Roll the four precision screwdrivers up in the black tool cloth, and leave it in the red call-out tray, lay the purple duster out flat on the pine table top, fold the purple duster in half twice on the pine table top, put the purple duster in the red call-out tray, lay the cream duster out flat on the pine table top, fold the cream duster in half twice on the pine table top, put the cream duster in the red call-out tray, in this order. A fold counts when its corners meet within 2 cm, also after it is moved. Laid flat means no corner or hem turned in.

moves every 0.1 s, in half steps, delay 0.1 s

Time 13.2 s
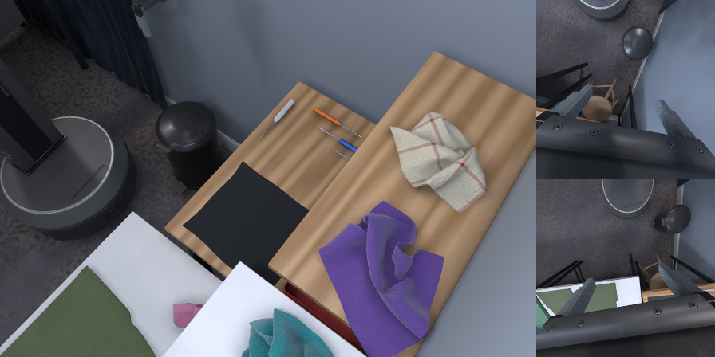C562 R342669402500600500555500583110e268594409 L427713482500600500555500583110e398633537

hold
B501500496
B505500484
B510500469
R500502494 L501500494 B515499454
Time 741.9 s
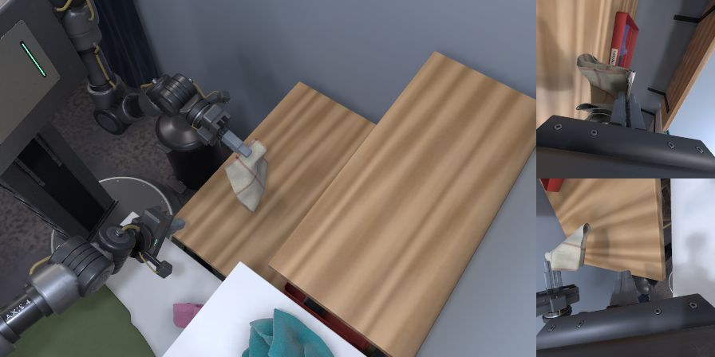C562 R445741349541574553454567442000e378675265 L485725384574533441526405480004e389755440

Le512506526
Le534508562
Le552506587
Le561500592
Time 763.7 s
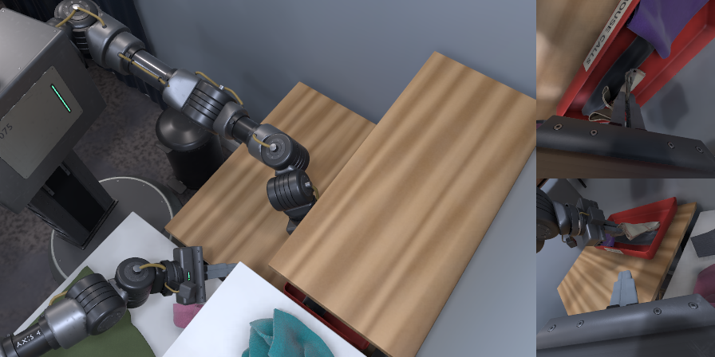C562 R478736320585547525507537407000e373692261 L533747329547580463584446490004e463710408

L502496499499500498500
L505486495497502495500
L508478492496504493500
L510476492494504490500
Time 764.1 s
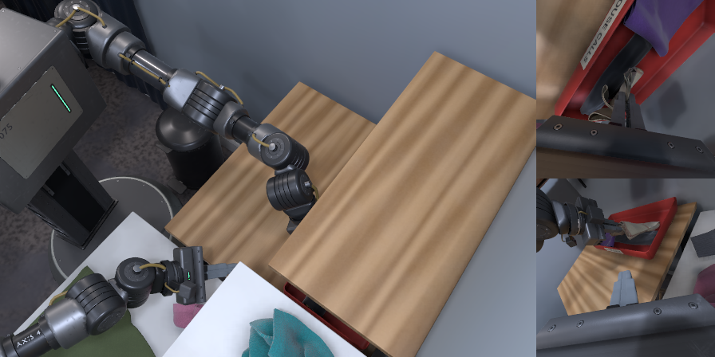C562 R478736320585547525507537407000e373692261 L534745329549579462582444490004e463710408

L510478492494504490500
L510482492496502493500
L511482490495502495500
L509482490495502495500
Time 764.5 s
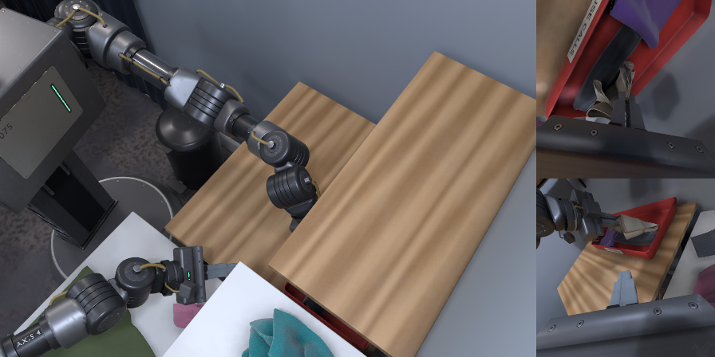C562 R478736321585547525507537407000e373692261 L536740327553574458578439490004e464710409

L508484492495502495500
L510484492495500495500
L508488494497500495500
hold
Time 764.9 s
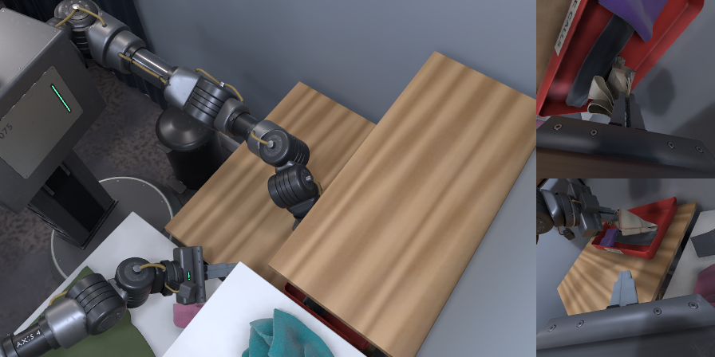C562 R478736321585547525507537407000e373692261 L538738325555571455576435492004e464709409

hold
hold
hold
hold
hold
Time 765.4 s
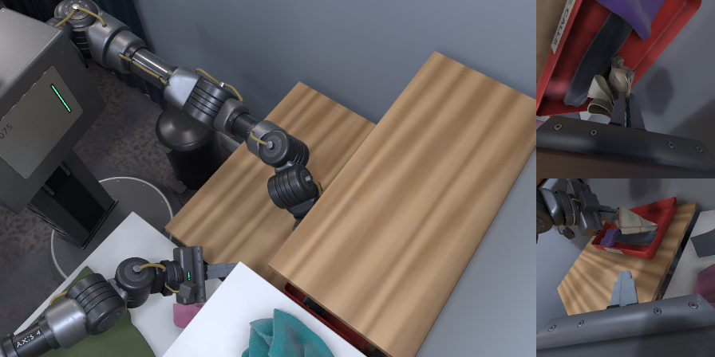C562 R478736320585547525507537407000e373692261 L538737325555570455576435492004e464709409

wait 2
L500488502500504494500
L497478503501508488500
L495472505500508484500
L493474504500508484500
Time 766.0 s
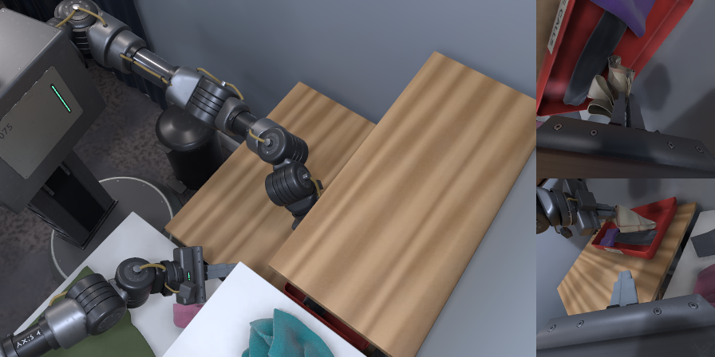C562 R478736320585547525507537407000e373692261 L538734326558567454572431489004e465710411

L493474504500508484500
L492474508502510482500
L485476511506512483500
L480478515510514484500
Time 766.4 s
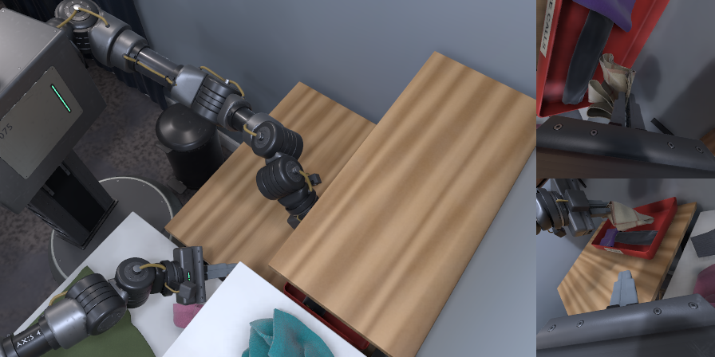C562 R478736320585547525507537407000e373692261 L536729327563560451561422483004e467715417

L475476516512514485500
L475478518513514483500
L475480518513514483500
L474480520512514485500
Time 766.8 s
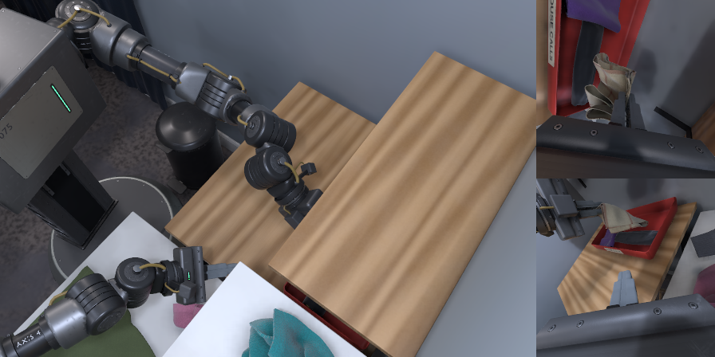C562 R478736320585547525507537407000e373692261 L530724331565557449548418470004e469718422

L474482520518514486500
L474484520522512485500
L474486520527510484500e503482497
L474488520526512486500
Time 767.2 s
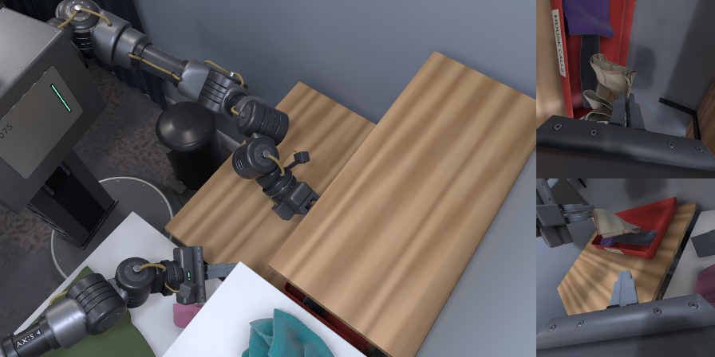C562 R478736320585547525507537407000e373692261 L525721335567557452536419454004e469717423

L472490520526512486500
L474492520526512486500
L475490518527510484500
L474484514526512486500e472522454
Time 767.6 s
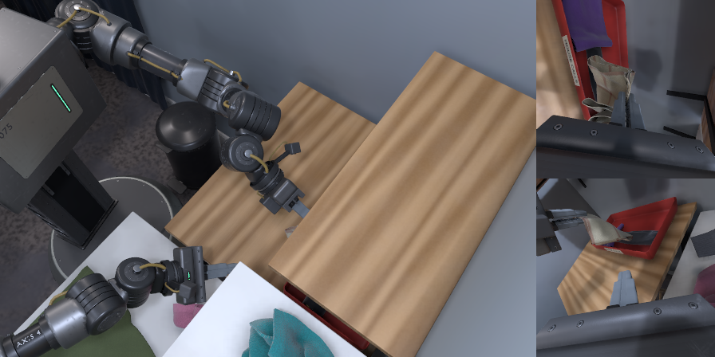C562 R478736321585547525507537407000e373692261 L520720339568558456525425439004e469715422

L477484511524512487500e437566424
L484498515522508493500e429572422
L487504517524506496500e441544433
L486498515524508496500e452520445
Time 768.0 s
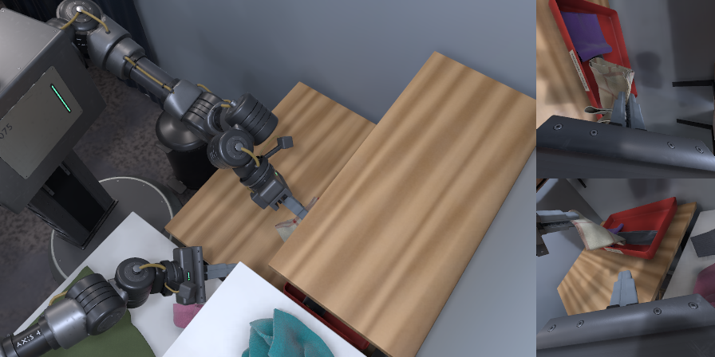C562 R478736320585547525507537407000e373692261 L516717341569560460515434426004e460724410

L484494513526510494500e456510452
L484496513526510494500e462508462
L484496513526510494500e467506469
L484494513526510496500e473506475
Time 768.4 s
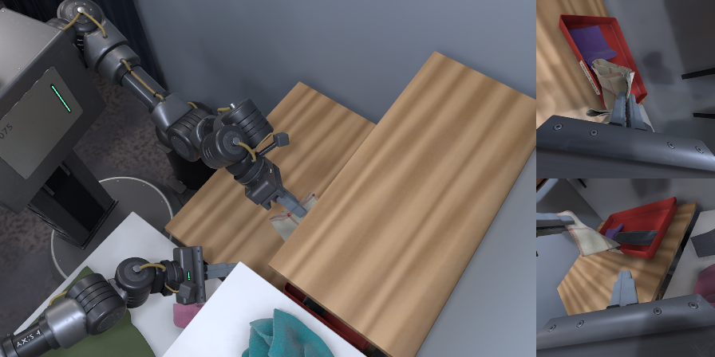C562 R478736320585547525507537407000e373692261 L513716344569564466507448415004e451727400

L484492515526510496500e476506480
L483494512526512494500e481506485
L484494513524512494500e487508493
L484494513524512494500e495514503
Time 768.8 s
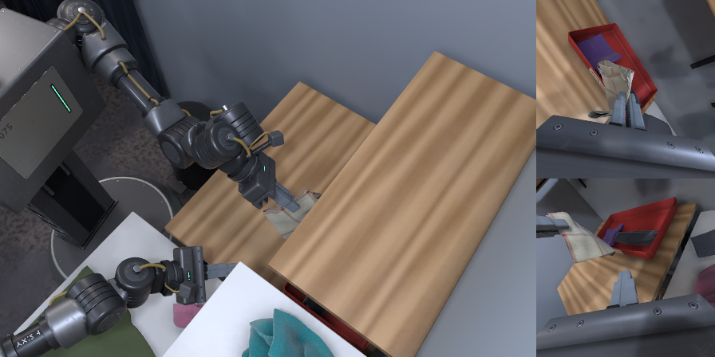C562 R478736321585547525507537407000e373692261 L510715347569567473498464407004e446728396

L489494512520508495500e503516511
L495496505511504497500e504510509
hold
hold
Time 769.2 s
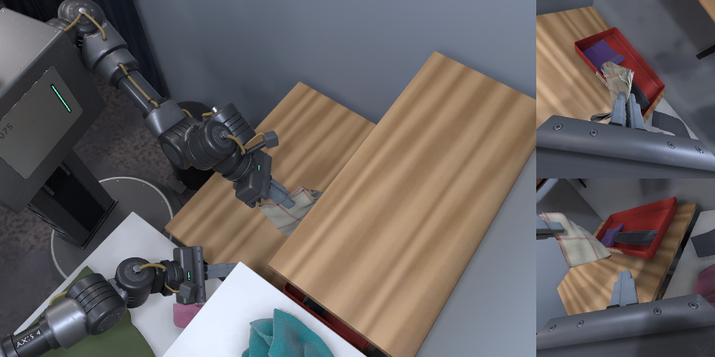C562 R478736321585547525507537407000e373692261 L508714348569568477493475403004e446730397

hold
L500500502
hold
hold
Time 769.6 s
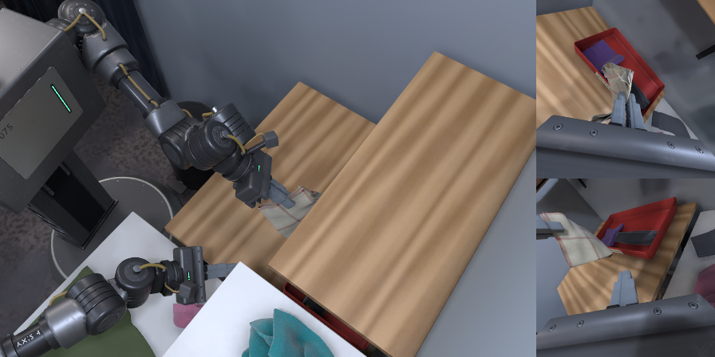C562 R478736321585547525507537407000e373692261 L508714348569568477493475404004e446730397

hold
hold
hold
hold
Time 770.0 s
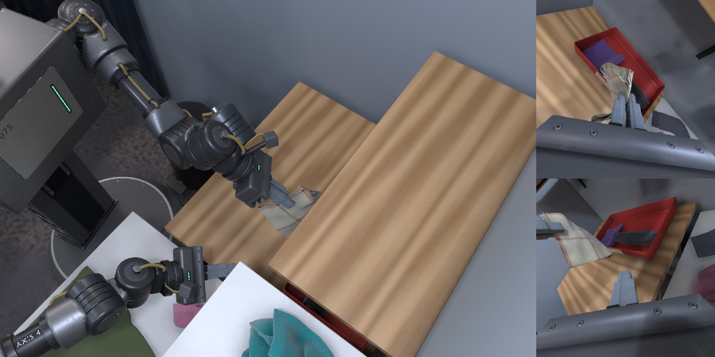C562 R478736320585547525507537407000e373692261 L508714348569568477493475404004e446730397

hold
hold
hold
hold
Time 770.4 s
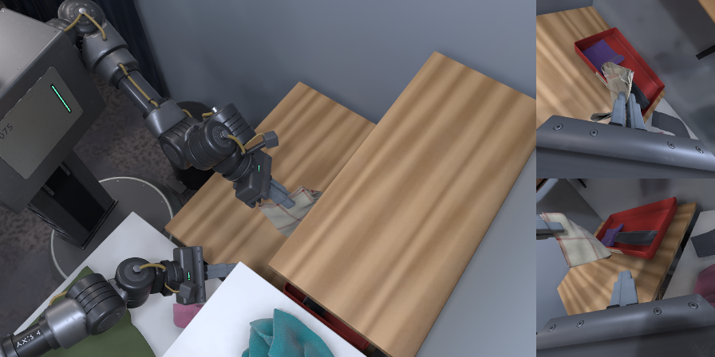C562 R478736320585547525507537407000e373692261 L508714348569568477493475404004e446730397

hold
hold
R499498504514508501510
R500496508528514503500
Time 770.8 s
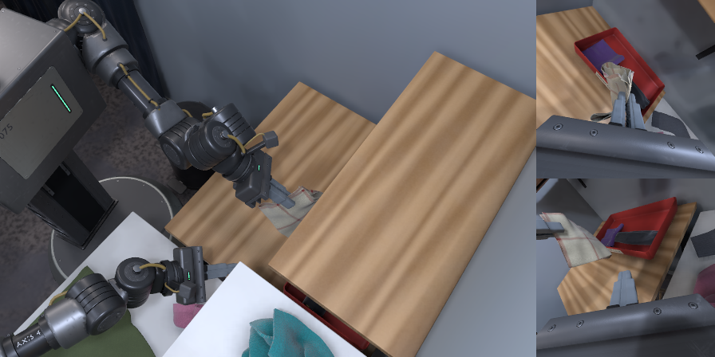C562 R478736321585547525506538408000e373692261 L508714348569568477493475404004e446730397

R499494510534518504500
R500494508534518504503
R499494510534520504500
R501494511536520505505
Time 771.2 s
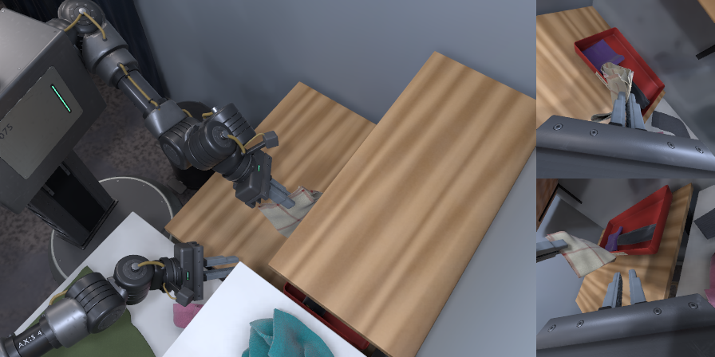C562 R478735322586544525494558419013e372695261 L508714348569568477493475404004e446730397

R501494511536518503500
R499494510534518503504
R499494510534518504500
R499494510534518504505e505510505
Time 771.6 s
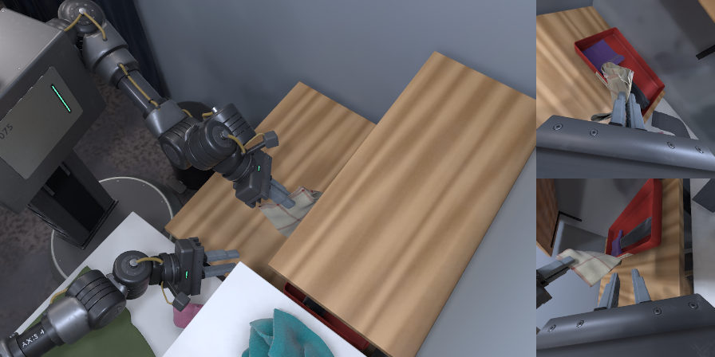C562 R478734325589540524481578440022e373700261 L508714348569568477493475404004e446730397

R501494511534518504500e505508503
R501494511534520503504e505512503
R499494510534520504500
R499494510536518505505
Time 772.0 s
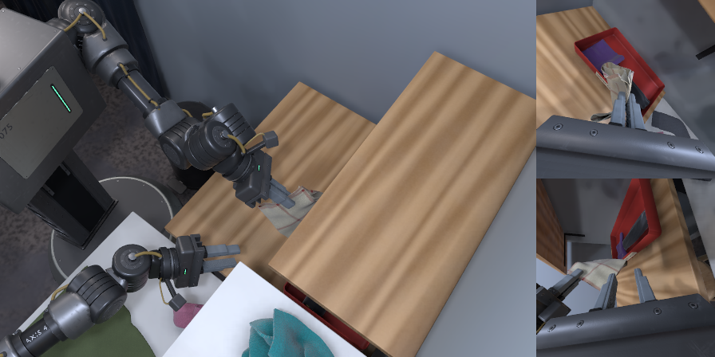C562 R478733327591537521472589464031e374702262 L508714348569568477493475404004e446730397

R499494510536518505500
R499496510534518504504
R501494511534520503500
R501494511534520503505
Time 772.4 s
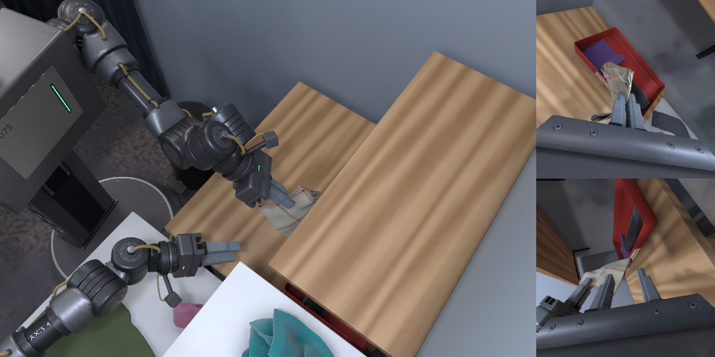C562 R478732329592535518466594492040e375705263 L508714348569568477493475404004e446730397

R500494515534516503500
R501494519535514501505
R501494521535514499500
R500494523535514499505e510524511
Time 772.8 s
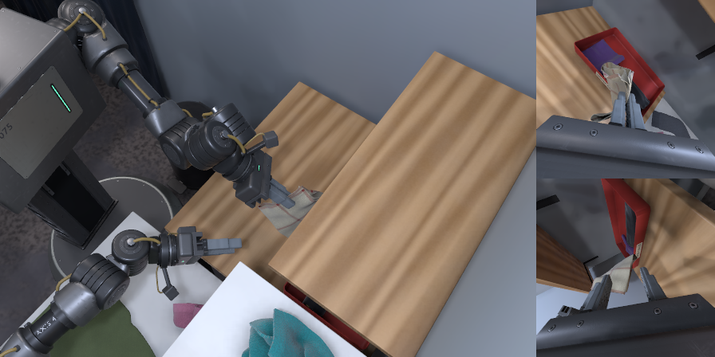C562 R479731332594531516466592519050e377710265 L508714348569568477493475404004e446730397

R500494523535512499500e508524510
R502492523536512497505e509526513
R503492521536512497500
R500494523535514499505
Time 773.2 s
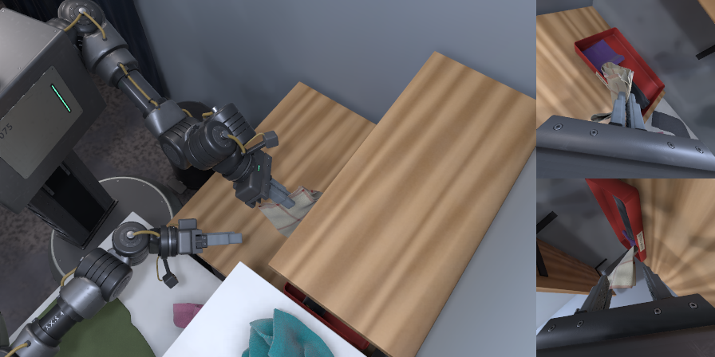C562 R479729336595527515469586542060e378713267 L508714348569568477493475404004e446730397

R500494523535514499500
R500494523535514499505
R503494521535512499500
R503494521535512499500
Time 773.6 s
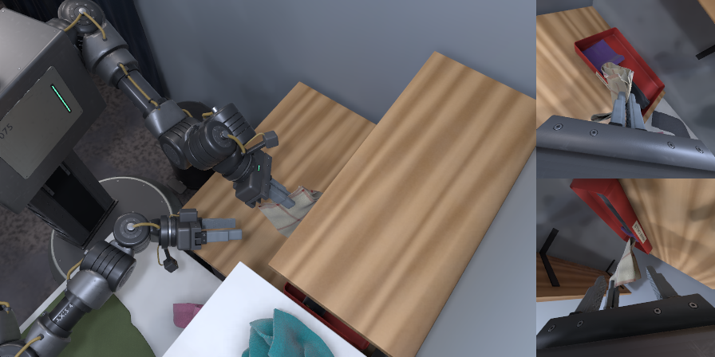C562 R479728341597523512475572565070e381720271 L508714348569568477493475404004e446730397

R504494524533512498500
R506496526530510497505
R506498526526510496500
R506498526526510496500e517530531
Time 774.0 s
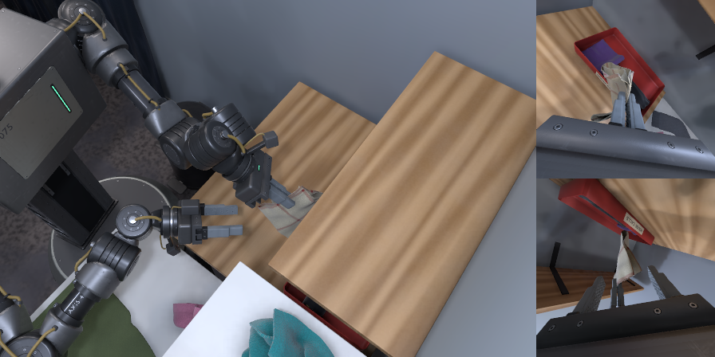C562 R480727346598519509482554582075e384729277 L508714348569568477493475404004e446730397

R508498527526510496500
R508496527526510496505
R508498527526510496500
R506498524526508496500
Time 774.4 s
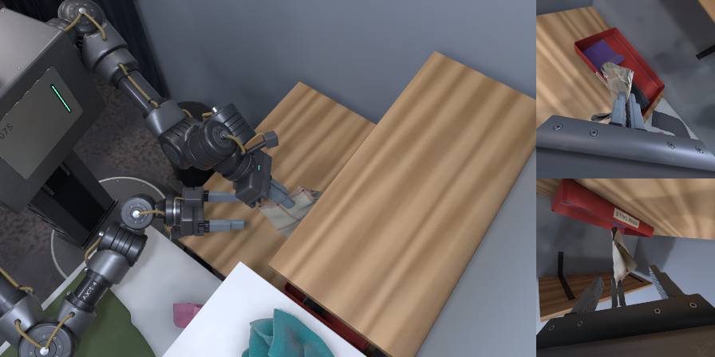C562 R482727352599515505490538592080e388735285 L508714348569568477493475404004e446730397

R504500516517506498500
hold
hold
hold
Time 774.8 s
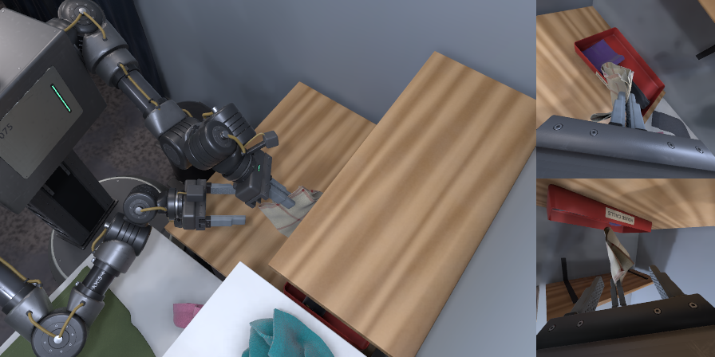C562 R482727354599514503492531595080e390737288 L508714348569568477493475404004e446730397

hold
hold
R500498500
R500498502
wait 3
R522498495500500500504
R544496490500500500508
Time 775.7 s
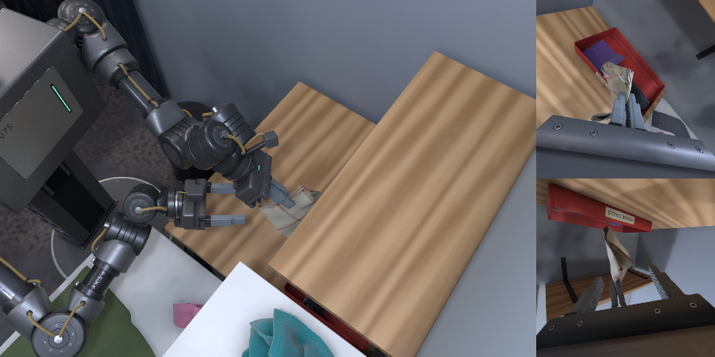C562 R483727354599514503492531595080e390737288 L508714348569568477493475404004e446730397

R557498488e510494509
R554500491e514490510 L500500500
R547500493
R540502498
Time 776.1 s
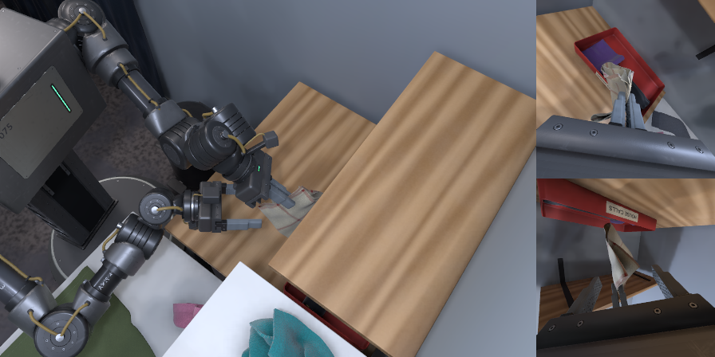C562 R494726352599514503492531595088e393735291 L508714348569568477493475404004e446730397

R537502499
R537504501
R535504499
R531502500500500500496
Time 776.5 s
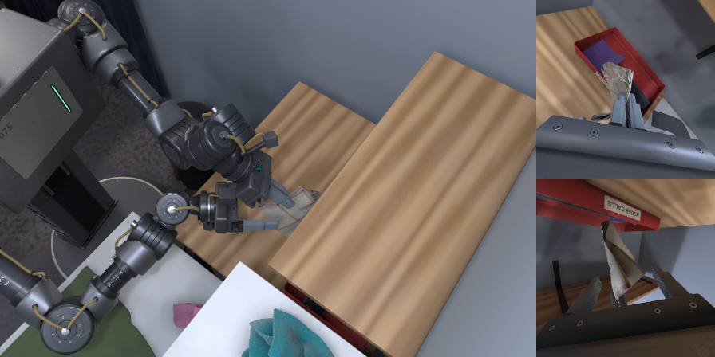C562 R501727351599514503492531595088e395735293 L508714348569568477493475404004e446730397

R519500499
R507500496500500500494
R500498494500500500496
R498498493500500500494
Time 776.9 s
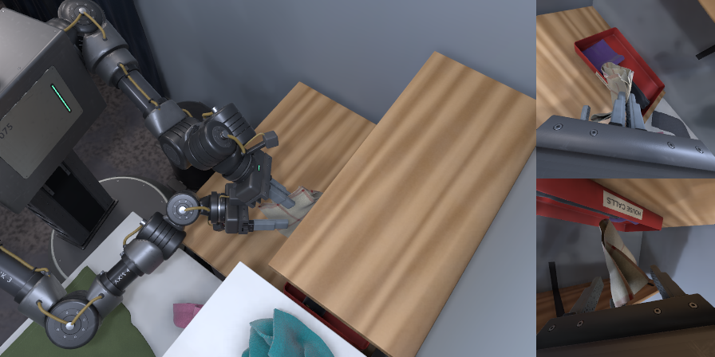C562 R505727351599514503492531595082e397735295 L508714348569568477493475404004e446730397

R493498496500500500495
R488498497500500500494
R486498497
R486498497500500500494
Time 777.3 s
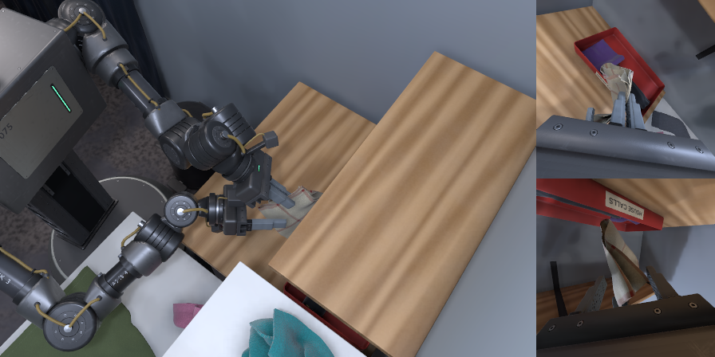C562 R503727350599514503492531595070e395735294 L508714348569568477493475404004e446730397

R484496496e493496488
R484496496500500500494e493496488
R484496496e493498488
R484500498500500500494
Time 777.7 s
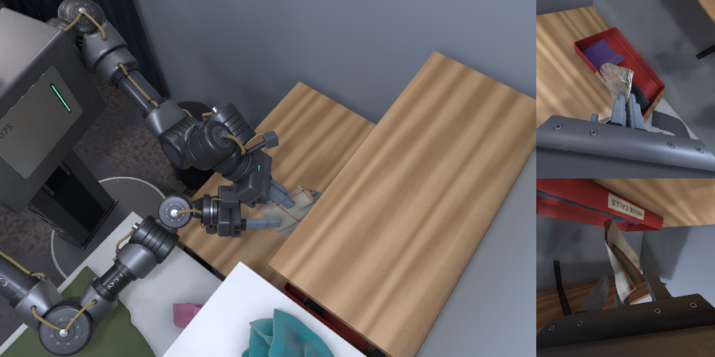C562 R500726349599514503492531595058e394734291 L508714348569568477493475404004e446730397

R488500497
R490500498500500500494
R490498498
R490498498500500500494
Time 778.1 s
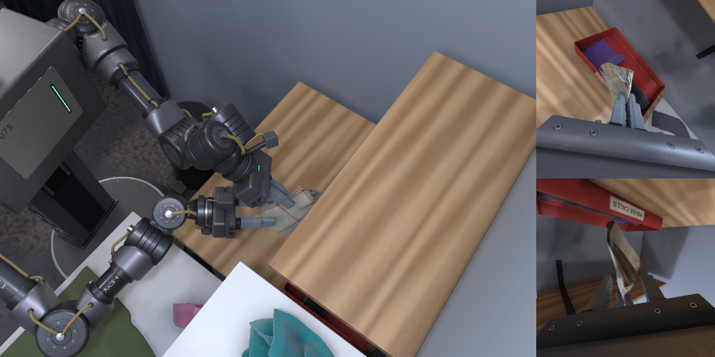C562 R498726348599514503492531595046e393735290 L508714348569568477493475404004e446730397

hold
hold
hold
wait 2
R500500500500500500494
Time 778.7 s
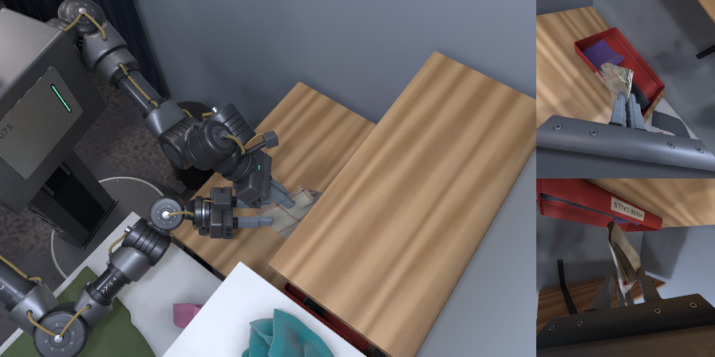C562 R497726348599514503492531595040e392735290 L508714348569568477493475404004e446730397

R498500501
R498502501
R496502501500500500494
hold
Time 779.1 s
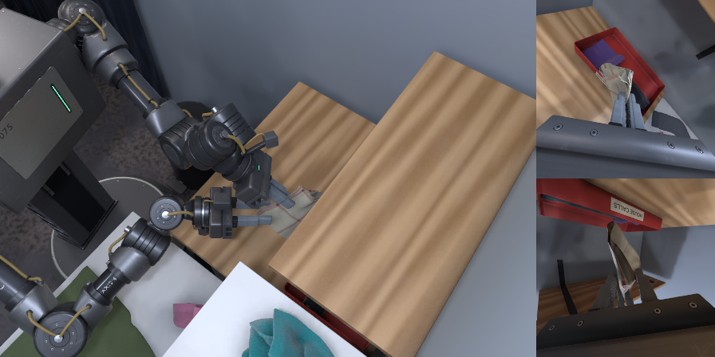C562 R497726348599514503492531595028e392735290 L508714348569568477493475404004e446730397

R498500501500500500494
R498502501
R498502501500500500494
hold
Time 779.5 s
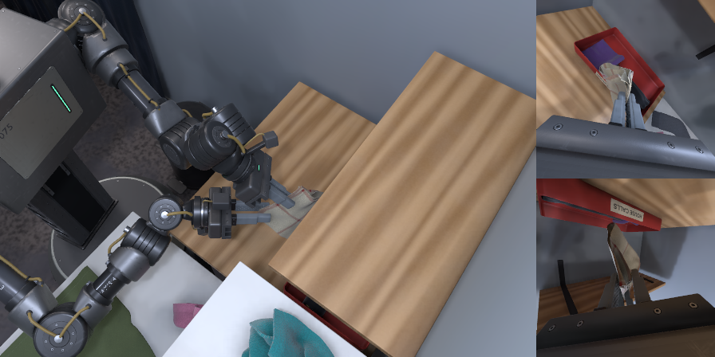C562 R496727348599514503492531595016e392736290 L508714348569568477493475404004e446730397

R498498500500500498497
hold
R500500500500500500500
hold
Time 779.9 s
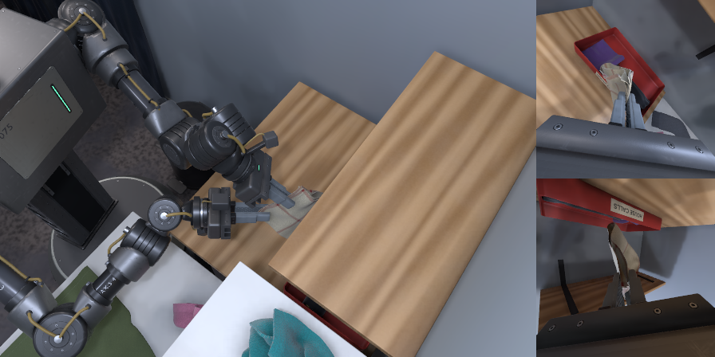C562 R496727348599514503492531595013e392736289 L508714348569568477493475404004e446730397

hold
hold
R500498502500500500503
R500498502500500500496
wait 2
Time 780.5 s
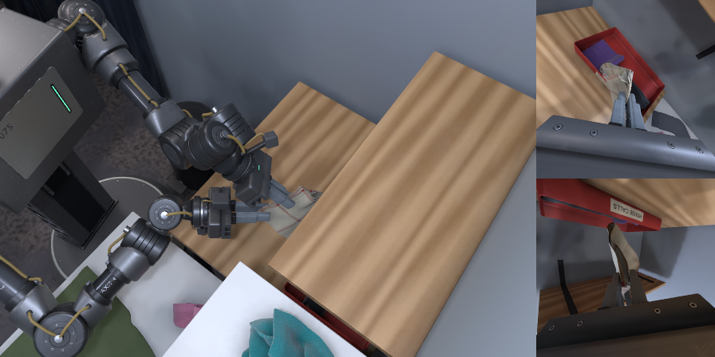C562 R496727349599514503492531595008e392736290 L508714348569568477493475404004e446730397

R498500500500500500497
hold
hold
hold
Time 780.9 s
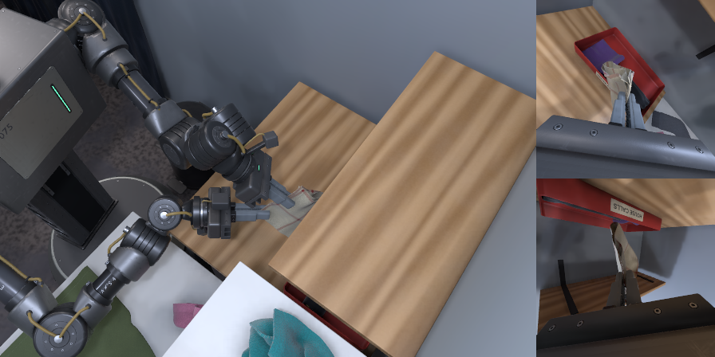C562 R496727348599514503492531595004e392736289 L508714348569568477493475404004e446730397

R500500500500500500497
hold
hold
R500500502500500500504
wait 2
